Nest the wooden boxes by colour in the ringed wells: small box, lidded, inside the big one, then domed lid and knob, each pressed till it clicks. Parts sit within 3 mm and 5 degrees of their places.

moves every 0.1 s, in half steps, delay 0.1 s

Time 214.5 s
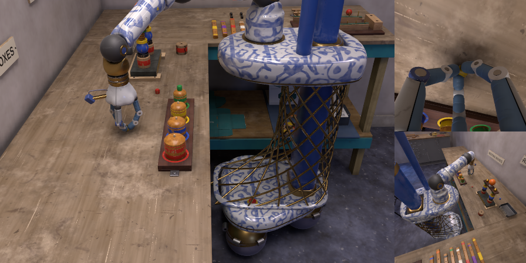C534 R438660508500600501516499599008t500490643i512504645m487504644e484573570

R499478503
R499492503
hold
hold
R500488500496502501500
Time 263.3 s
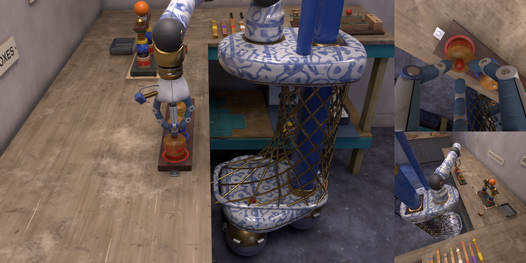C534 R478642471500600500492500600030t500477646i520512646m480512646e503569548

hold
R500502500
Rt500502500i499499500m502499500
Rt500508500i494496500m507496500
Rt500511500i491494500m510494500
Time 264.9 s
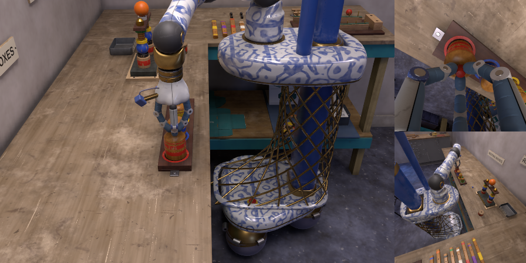C534 R478642471500600500492500600011t500487645i512507644m488507644e503569548

R500508500i479489486
R500514498t500512494i484491490m516491490
R500510498t500504498i494497497m506497497
R500504500t500499500i501500500m499500500
Rt500499500i501501500m499501500
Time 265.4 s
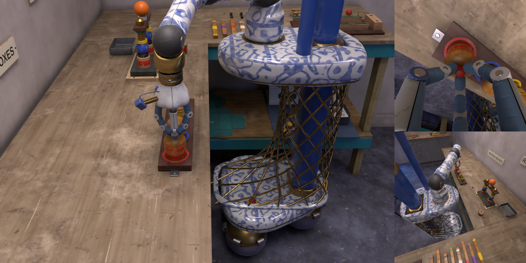C534 R477644471500600500492500600012t500486645i512507645m488507645e503570547

Rt500498500i501501500m499501500
Ri502501500m498501500
Rt500496500i503502500m497502500
hold
hold
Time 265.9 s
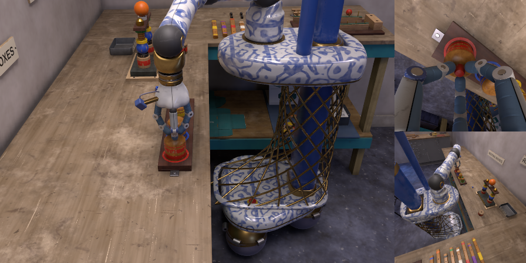C534 R477644471500600500492500600020t500482645i516509645m485509645e503570547

Rt500497501i502502501m497502501
R500498500t500496501i504502501m496502501
R500486500t500495501i504503501m495503501
R499470504i504502501
R498456520500502500500
R494450538e484444537
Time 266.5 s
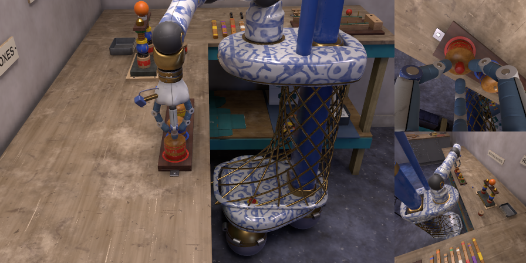C534 R477641471500600500492500600032t500476646i520512646m479512646e503569548

R486460564500504500500e472430562
R481476588500508498500e464430582
R478490600500508498500
R478502602500508498500
R480510600502508498500
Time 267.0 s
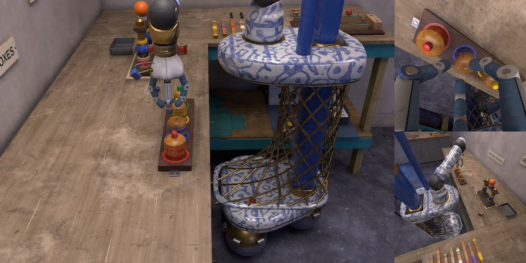C534 R473633493499600499497501600034t500475646i521512646m478512646e494548571

R480514600502508498500
R479518598500506498500
R479520596500506500500
R479522598502508500500
R479524598502508498500
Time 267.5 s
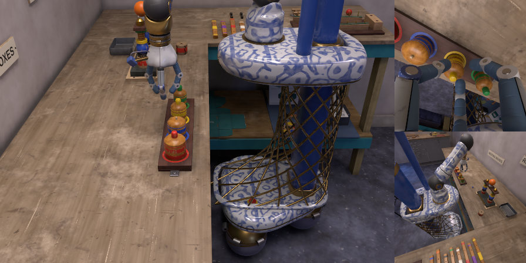C534 R468637518500600499503501600034t500475646i521512646m478512646e492540588

R479528598500508498500
R479528596500506500500
R482530594502506500500
R482532594502508500500e504490548
R480532592500508500500e502494546
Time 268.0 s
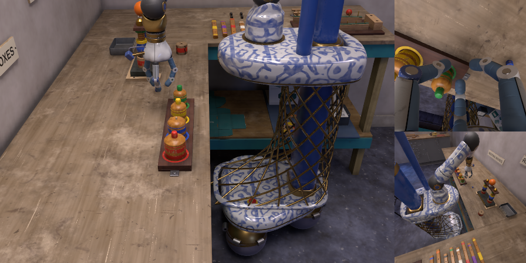C534 R462646547500600500511500599034t500475646i521512646m478512646e492535608

R480534590500506498500
R484536584500506498500
R487532571500504500500
R489524549502504500500
R494518527
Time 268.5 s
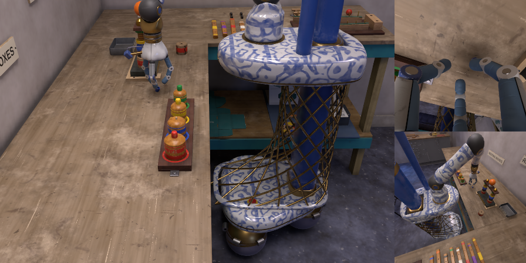C534 R458654568500600499516501599034t500475646i521512646m478512646e491536618

R497510512
hold
hold
hold
R497502505500484502500
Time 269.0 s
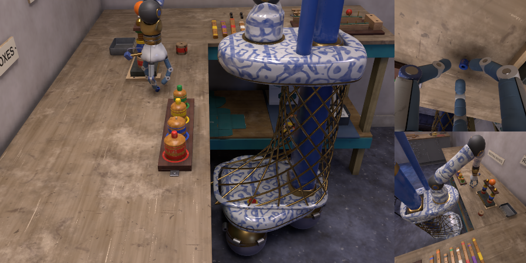C534 R457657572500600500517500599034t500475646i521512646m478512646e491537620

R494502511500468502500
R491504514500464500500
R491506512500466500500
R496510509500480500500
R500516502
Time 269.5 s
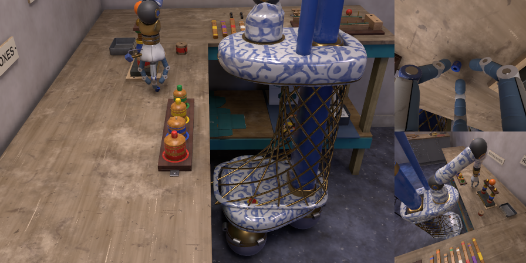C534 R455658575500600500490500600034t500475646i521512646m478512646e490540623

R500518500500498500500
R500520500
R502516500
R500512500
hold
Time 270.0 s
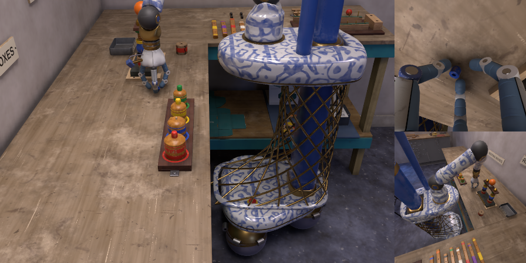C534 R455663575500600500489500599034t500475646i521512646m478512646e487543623

hold
Rt500502500i498499500m502499500
Rt500508500i493496500m506496500
Rt500511500i490494500m510494500
Rt500510500i490495500m510494500
Rt500503499i496498498m504498498
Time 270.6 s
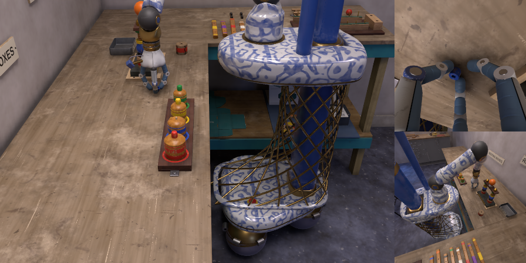C534 R455663575500600500489500599019t500483647i515508647m484509647e487543623

Rt500505496i493496495m508495494
Rt500510494i490494492m512491491
Ri490494494
Rt500508497i494497497m507494497
R500494500t500506498i497498499m504495498
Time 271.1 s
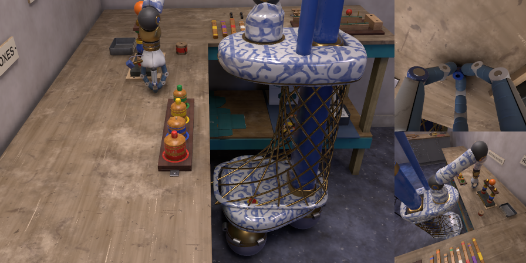C534 R455663575500600500489500599011t500485645i509505643m488508644e487543623

R500486500t500506497m505494497
R502474500
R500466500
R497468497502498502500
R493474494503494507500
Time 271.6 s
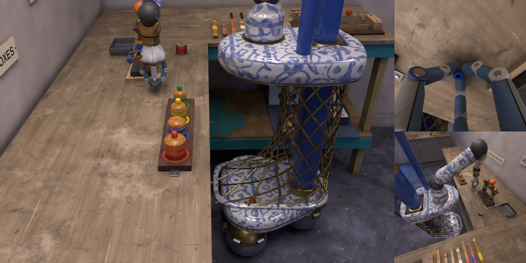C534 R456658575500600500489500599012t500485645i510505644m487508645e490540624

R488478491505488515500
R478480487507482522500
R477484483509478526500
R477488483508478528500
R477490485506478528500i496498498m506493496
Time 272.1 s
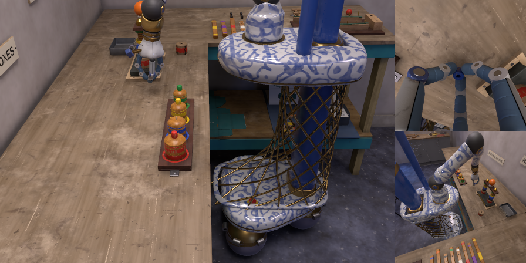C534 R451652572483599504476492597012t500485645i510505644m487508645e494534618

R476494487506478528500
R476496487504478528500
R476496487502476529500
R478500489502476529500
R478502487500478529500t500507497i494497497m508492495
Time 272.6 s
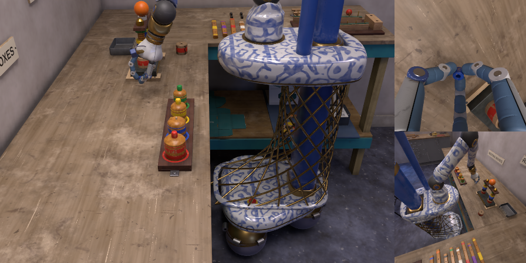C534 R443650568457590502460478589012t500485645i510506644m486507645e497529608

R476502487500478529500t500506497i496498498m506494496
R474502488498478528500t500507497i495497497m507493495
R474504488496476530500t500506497i497497498m507494496
R474506488494476529500t500508496i495496497m508493495
R476508489494476529500i494496496m510492494
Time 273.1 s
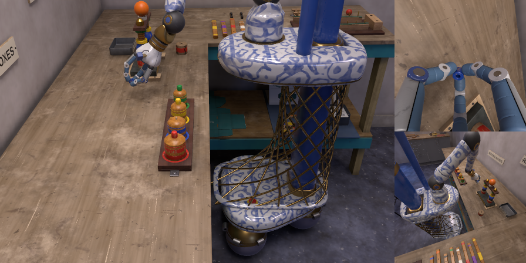C534 R436651565435576490449467580012t500485645i509506644m486507645e493534610

R476508489492476529500t500509496i493496496
R473512490490476528500
R473514490490478528500
R473518490490478527500
R477522493491480523500
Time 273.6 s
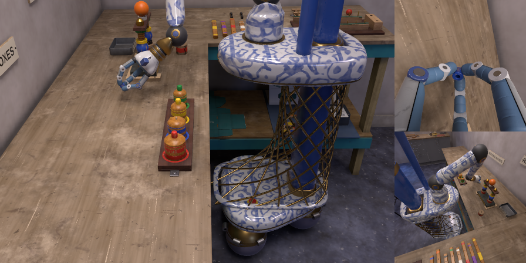C534 R428654560422553467442458570011t500485645i509505643m486507645e482552623

R484524497492486517500
R492520500495492511500
R496512499t500506497i499498499m506494496
Rm506494497
hold
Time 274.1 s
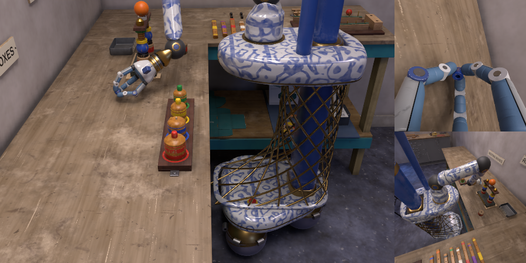C534 R424658559420542458441454567012t500485645i509505643m486507645e479562627

hold
R500508502498500502500e497518512
R502516500497500503500
R500518500497500505500
R500518500497500505500
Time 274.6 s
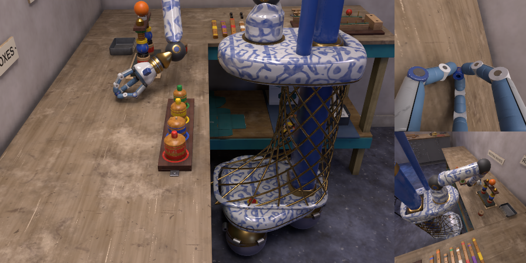C534 R425660559419540457442454567012t500485645i510505644m486507646e478567628

R500514502497500503500
R500508500t500504498i497499499m504495497
R500506500500500502500t500502499i498500499m500497499
Rt500499500i499500500m497499501
Rt500499500i500500499m496499501
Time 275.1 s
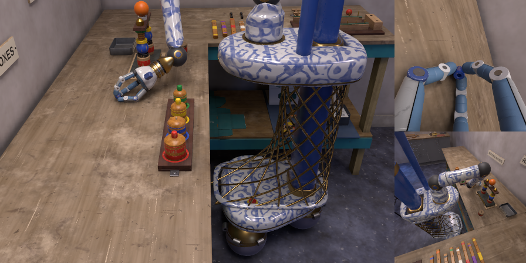C534 R425662559418537457443453568012t500485645i512505644m489509645e477570629

Rt500498500i501500499m494500501
Rt500498500i501501500
Rt500497500i502502500m492501501
Rt500497500i502502500m491501502
Rt500497500i501501500m489501502
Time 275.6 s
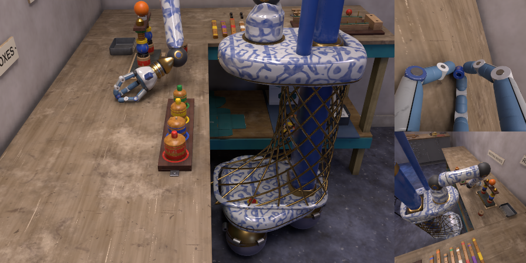C534 R425662559418537457443453568016t500482645i514507644m489509644e477570629

Rt500497500m488501502
Rt500495500i502501500m486502502
R505500505t500493501i504503501m484503503
R512494509t500493502i505504502m482503504
R520486512t500494502i505503502m483502503
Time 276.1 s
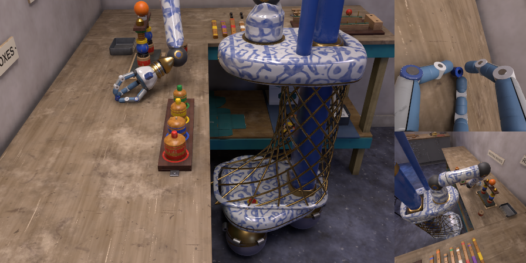C534 R425662559418537457443453568027t500476645i517509645m483512645e477569629

R524480513500500498500t500499501i503502501m486501502
R514478509501500496500t500502500i502502501
R502480502504500493500m504500500
R497480497508500483500m509499499
R495478497513500476500m510498499
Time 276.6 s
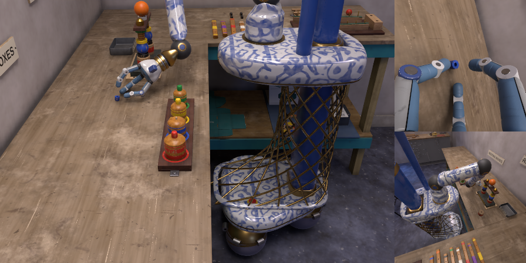C534 R429657562420542458441455567039t500475646i521512647m470514647e481559629

R493480496514500472500
R491484496515500470500
R493488496517500471500m502500500
R491488496517500469500
R491490496517500469500
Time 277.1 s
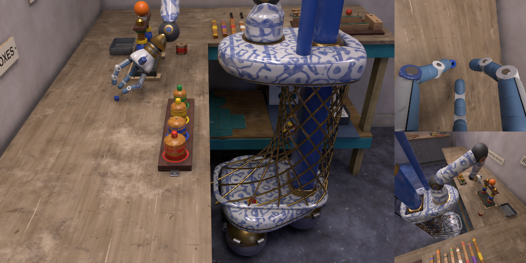C534 R427653561434567465430463561034t500475646i521512647m478512647e489540618

R491492496517500469500
R491494494517500469500
R491494494515500470500
R489494494515502470500
R489496494517502471500
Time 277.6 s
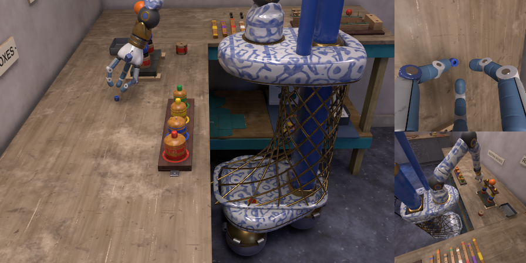C534 R425652560455586475421475556033t500475646i521512647m479512647e495533598

R490496492517500471500
R491502496519500469500
R490506498519500469500
R490508498517500471500
R492512498514500472500
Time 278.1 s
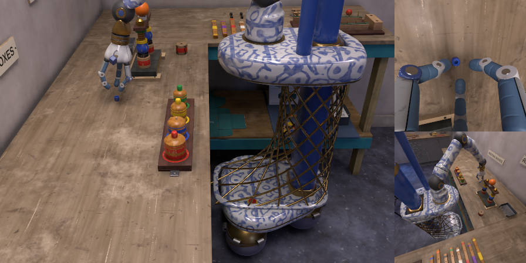C534 R423652559481598489416490553033t500475646i521512647m479512647e498540574

R492516498513500476500
R494518499510500484500
R498516500506500491500
hold
R500502500
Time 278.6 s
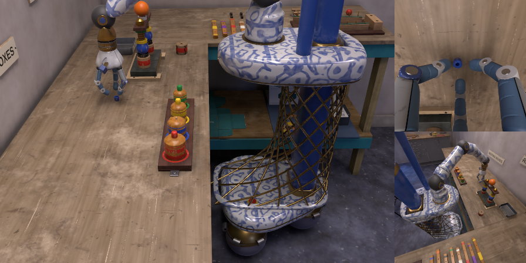C534 R422657558500600500415500553033t500475646i521512647m479512647e492554570

R500500500
hold
R502500500t500497500i503501500m498501500
R507506504
R513514505t500498500
R511520505
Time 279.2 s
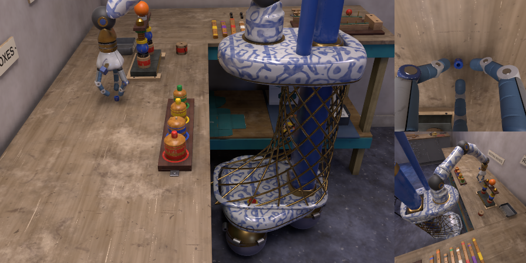C534 R422657559500600500415500553037t500473646i523513647m478513647e492553570

R505520503
R502516502
R502510500
hold
R504500501
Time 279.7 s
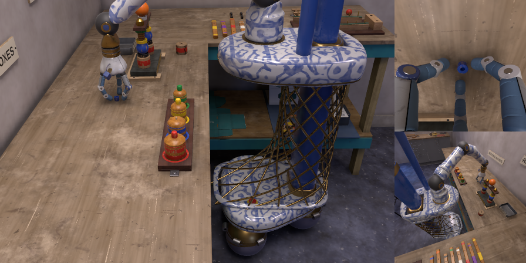C534 R424662559500600500415500553038t500473646i524513647m477513647e492554569

R505498503
R505496503
R507494504
R509494506
R507494506
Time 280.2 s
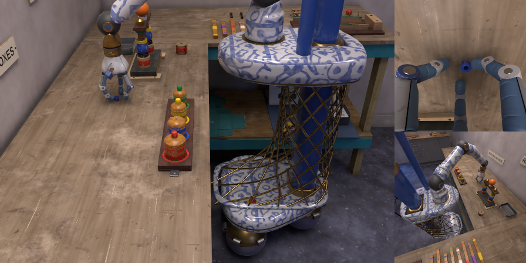C534 R426661560500600500415500553038t500473646i524513647m477514647e493552570

R507496504
R509496504
R507494504
R507496504
R509496506
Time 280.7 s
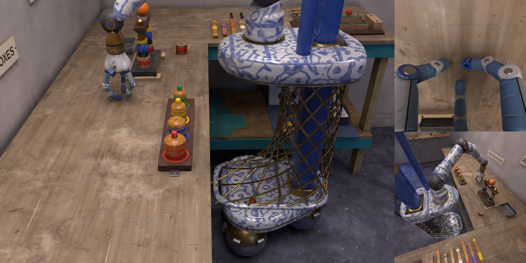C534 R427660561499600500415500553038t500473646i524513647m477514647e494550570

R509496504
R507496504
R503494503
R500490500
R493488496
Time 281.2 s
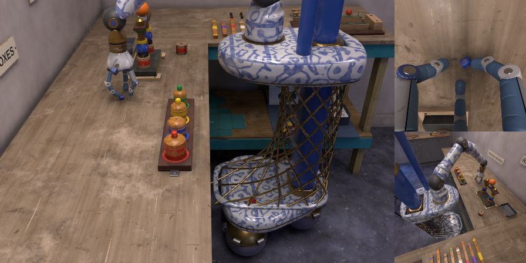C534 R429659562500600500415500553038t500473646i524513647m477514647e495548570

R484488490
R480492489
R482496490
hold
R498500500
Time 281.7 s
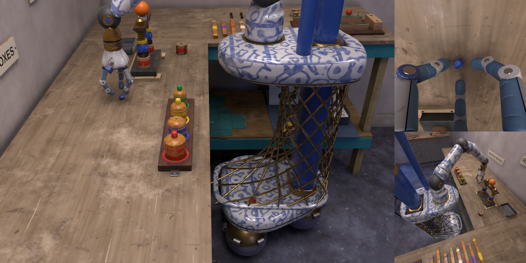C534 R425657560500600500415500553038t500473646i524514647m477514647e494550570

hold
hold
R500502502500492500500t500501499i498499499m502499499
R500506502500486500500t500505499i494496498m506496498
R498512502t500501500i499499500m501499500
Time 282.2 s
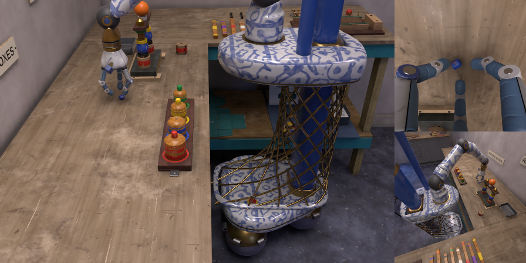C534 R425657560500600500412500548035t500474646i522513646m479513646e493550570

R500516502t500503499i495497498m505497498
R500520500t500500501i501501501m498501501
R500522500t500502500i497499500m502499500
R500520500t500505499i494497498m506497498
R500516500t500499501i502501501m498501501
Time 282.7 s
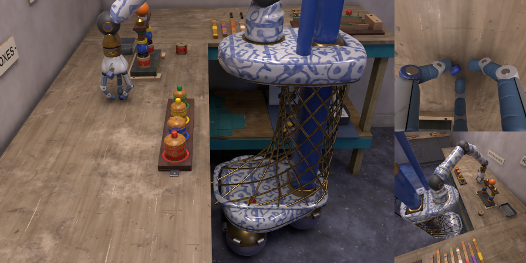C534 R425663560500600500412500548027t500477646i518511645m482511645e492554570

Rt500498501i503502501m497502501
hold
Rt500501501i499499501m501499501
Rt500508500i493496500m507496500
Rt500512500i490494500m510494500
